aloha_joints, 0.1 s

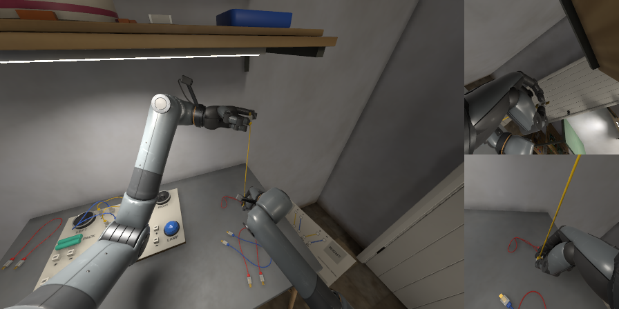R joints 8 17 -35 123 -1 -82 64, 511 -51 946, 6 37 -93, 97 -23 -3, 0, tips 16 40 123, 24 56 126, 6 46 121, -14 43 56. L joints 47 15 -3 102 94 -81 70, 526 -53 1300, -63 -77 0, -75 61 25, 1, tips 17 -33 107, 25 -56 109, 6 -44 65, -13 -42 58. Torso joints 701. Base. Head 0 36. Camera 138 0 1471, 81 0 -59, 0 -100 0
[0.827, 0.264, -0.057, 1.787, 1.648, -1.421, 1.219, 0.01, 0.017, -0.033, 0.107, 0.025, -0.056, 0.109, 0.006, -0.044, 0.065, -0.013, -0.042, 0.058, 0.133, 0.290, -0.610, 2.148, -0.009, -1.436, 1.109, 0.00, 0.016, 0.040, 0.123, 0.024, 0.056, 0.126, 0.006, 0.046, 0.121, -0.014, 0.043, 0.056, 0.701, 0.000, 0.000, 0.000, 0.002, 0.629]

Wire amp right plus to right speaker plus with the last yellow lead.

[0.827, 0.264, -0.057, 1.787, 1.648, -1.421, 1.219, 0.00, 0.018, -0.035, 0.106, 0.025, -0.053, 0.107, 0.006, -0.044, 0.065, -0.013, -0.042, 0.058, 0.129, 0.291, -0.612, 2.146, -0.012, -1.430, 1.110, 0.00, 0.022, 0.065, 0.112, 0.022, 0.037, 0.117, 0.006, 0.040, 0.117, -0.013, 0.043, 0.056, 0.701, 0.000, 0.000, 0.000, 0.002, 0.629]
